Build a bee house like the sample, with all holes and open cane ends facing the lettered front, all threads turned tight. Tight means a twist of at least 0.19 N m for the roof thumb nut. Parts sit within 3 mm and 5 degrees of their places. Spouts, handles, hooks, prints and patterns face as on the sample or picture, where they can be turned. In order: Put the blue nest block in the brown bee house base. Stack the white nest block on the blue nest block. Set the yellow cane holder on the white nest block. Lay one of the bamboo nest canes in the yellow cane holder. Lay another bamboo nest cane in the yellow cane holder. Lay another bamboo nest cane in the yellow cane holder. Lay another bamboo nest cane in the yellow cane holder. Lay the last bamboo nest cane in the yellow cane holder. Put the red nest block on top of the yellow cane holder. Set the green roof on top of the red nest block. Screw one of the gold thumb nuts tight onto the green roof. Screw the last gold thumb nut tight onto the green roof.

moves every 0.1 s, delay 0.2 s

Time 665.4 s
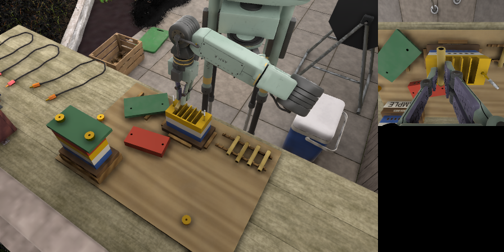C553 R495666409496600494584500446013e577629376

R498511497
R498511497
R498509497500500500500
R499505497
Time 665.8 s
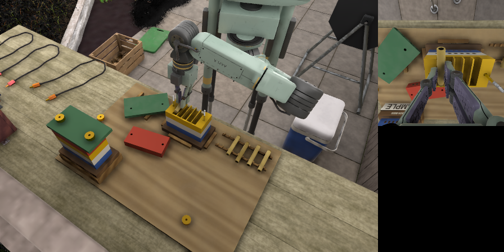C553 R495670408496600494584500446013e577631375

R499503498
hold
hold
hold
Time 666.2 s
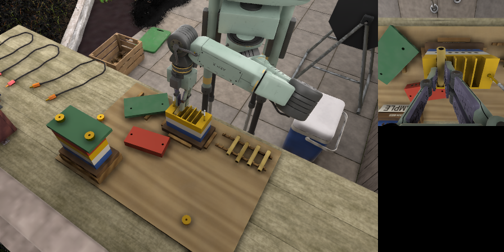C553 R494672407496600494584500446013e577632374

R500500500500500499510
R500500500500500499506
hold
hold
hold
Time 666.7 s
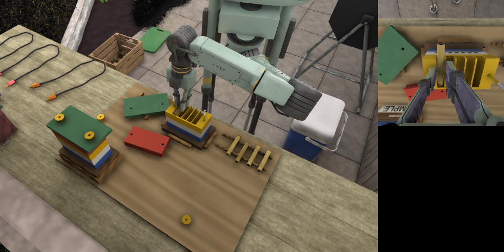C553 R494672407497600494584499446019e576632374

hold
hold
hold
hold
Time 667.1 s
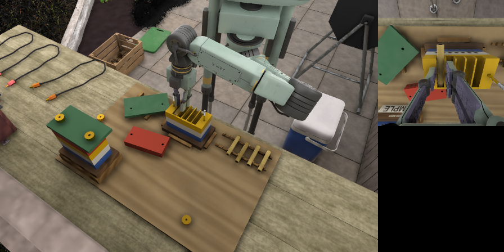C553 R494672407497600494584499446019e576632374

R500499500
R502496500501500500500
R506493499501500499500
R515489497502500497500
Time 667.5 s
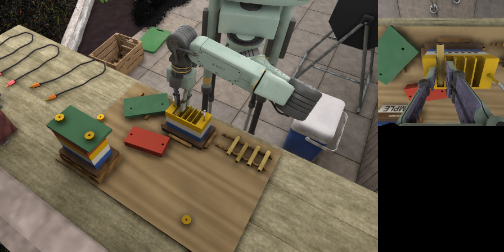C553 R494671407497600494584500446019e576632374

R524486496504499495500e518497508
R536489493505499492500e531489517
R544493490506499490504e537490520
R547498485507499489500e539490524
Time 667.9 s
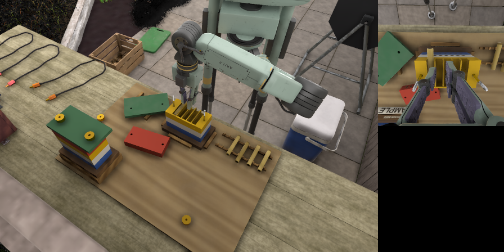C553 R502667406502600499585498447019e581632376

R546503480507499489500e535495523
R544507474507498489500e531493524
R539510470506498490500e524496519
R535516468504498491500e519493519
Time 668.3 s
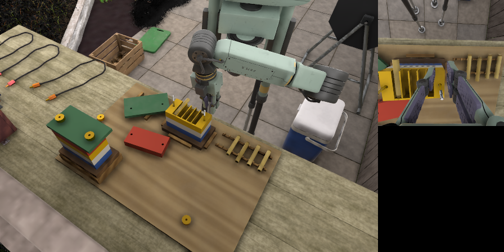C553 R521666399517598508584490447023e597628386

R533523467503499492500e515500513
R531528469503499493500e512500511
R529531471502499494500e510499509
R525530476501499495500e508504505
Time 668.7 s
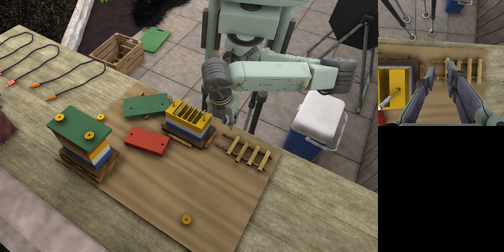C553 R536674386528595516584484449023e606627393

R520528481501499496500e507510501
R512520488
R507512493
R503505497499501499500
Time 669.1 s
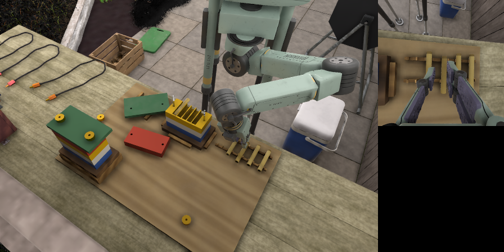C553 R546686376534592520584480450023e610629395

hold
hold
R501504500
R502508500500502500500
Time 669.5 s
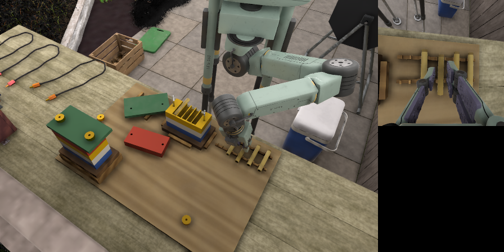C553 R547688375535592519584479449023e611631395

R503514500e502497503
R504516501500502501500e501490506
R504513501e502492506
R502508500
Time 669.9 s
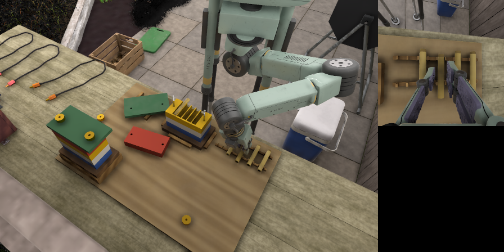C553 R548692375535592519583479448023e611631395

R501504500
hold
R500500500
R500500500500500500477
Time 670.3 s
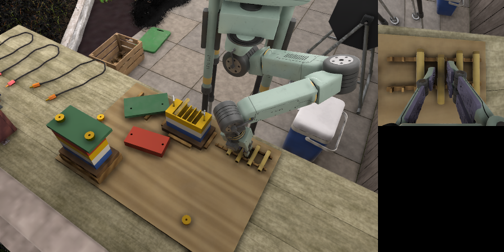C553 R549695375535592518582480447023e612630397

hold
R500500500
hold
hold
hold
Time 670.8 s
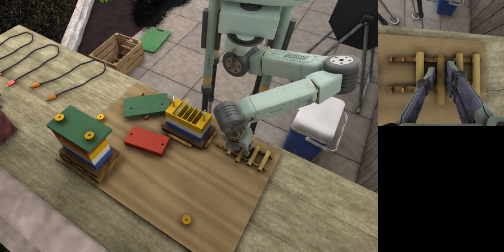C553 R549695375535592518582480447022e612630397

hold
hold
hold
hold
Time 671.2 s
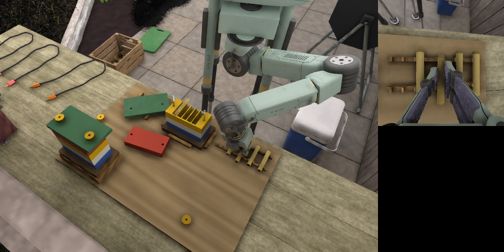C553 R549695375535592518582480447013e612630397

hold
hold
R499496501498498500500
R498491503497493499500
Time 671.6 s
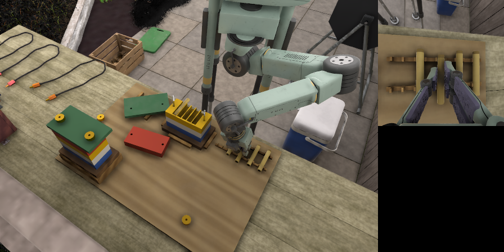C553 R549695375535592518582480447013e612630397

R496483507493484499500
R493478510490475499500
R492478512487467499500e503486513
R490480514486462499500e504491511
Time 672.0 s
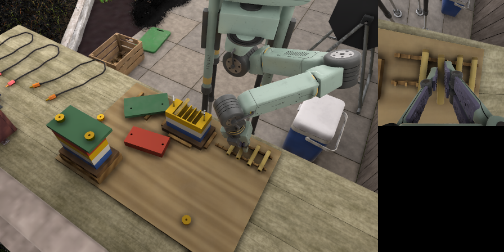C553 R548690377533593517589475463012e612626399

R489480516486459499500e505495509
R487480518487459499500e503496507
R484480520487458499500e500497503
R480478522488458499500e496495500
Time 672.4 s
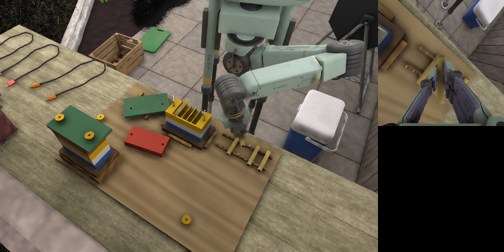C553 R544681384526596513594472521012e613621404

R476476525489458499500e492496494
R474475527490456499500e488494492
R472477526490455500500e485494488
R471479523491456501500e483496485
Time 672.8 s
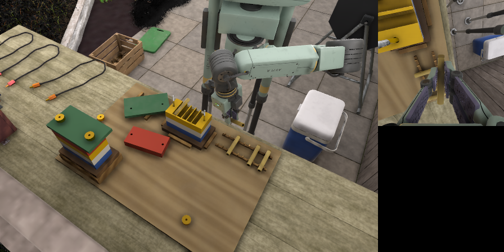C553 R535672393520598509564480575012e612619404

R472484517492457501500e482501481
R474488512492456502500e483500485
R476493506492456503500e486502486
R478497502493457503500e488502488
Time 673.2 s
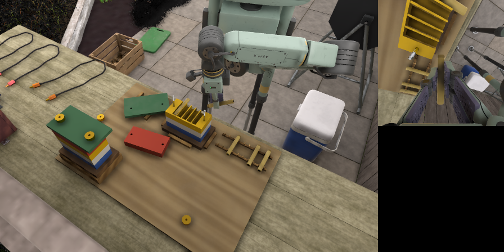C553 R523664402514599507506492600012e605617399

R479501498494458504500e488508485
R479504495494458505500e489510485
R480507492495462505500e491508488
R482508491497467504500e491509488
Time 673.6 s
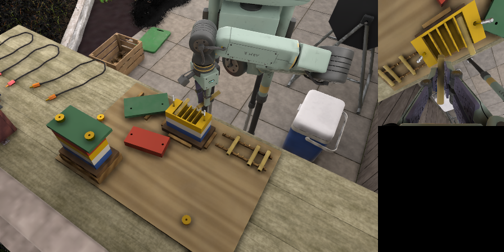C553 R514663403506600503447501585012e599618393

R486507492498477503500e493507491
R492506495499487502500
R496503497499494501500
hold
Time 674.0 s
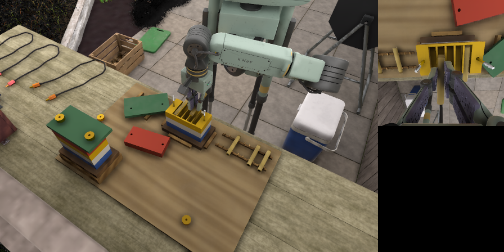C553 R507666399501600500417501556012e595621388

R500500500
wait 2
R500502500
R500504500
R499508499
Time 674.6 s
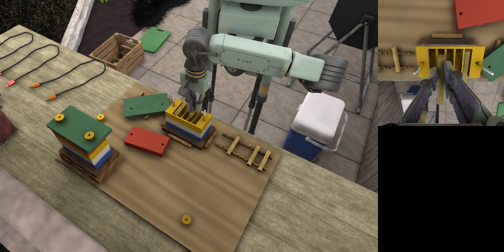C553 R506666399500600499415500553012e595621388

R498511498
R498511497500499501500
R498508497
R499506498
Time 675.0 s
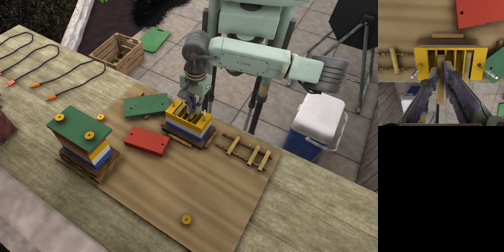C553 R506669399500600500416500554012e595622388

R499503498
hold
hold
hold
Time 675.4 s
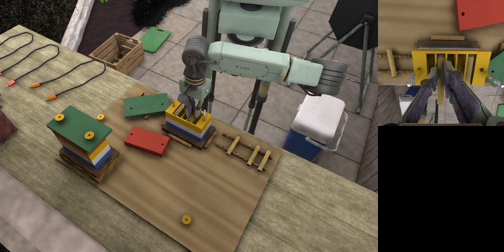C553 R505672398499600500415500553012e595623387

R500500500500500500510
R500500500500500500506
hold
hold
hold
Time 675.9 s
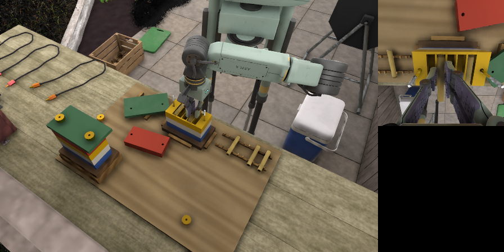C553 R505672398499600499415500553018e595623387

hold
R501496501
R504492503501500499500
R511486507502500498500
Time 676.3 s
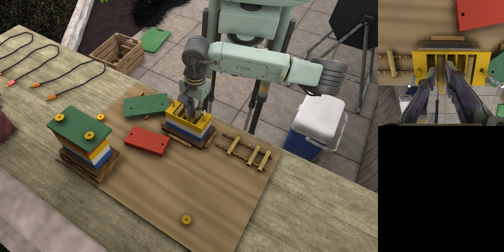C553 R505672398499600499415500553019e595623387

R519483510504500497500
R529486509506501496500
R536492504508501495505
R539501491510500494500
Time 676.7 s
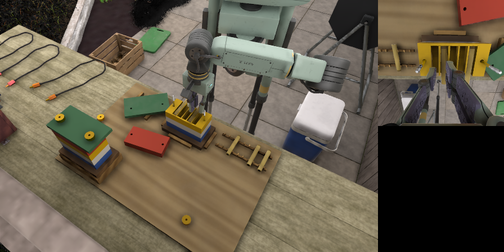C553 R510667400502600502415500553019e597622389

R537508479510500494500
R532517470509501494500e516510509
R528523466508501494500e512507507
R526529468507500495500e509504507
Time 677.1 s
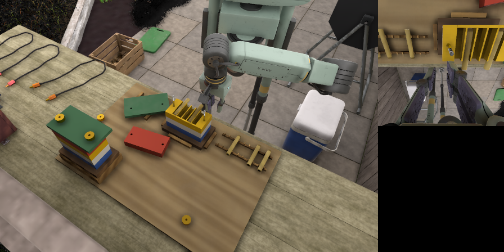C553 R525666397509599515415499553024e607629393

R524534472506500496500e508504506
R521533479504501496500e506507503
R516530484503501497500e505512499
R511523490e503507500
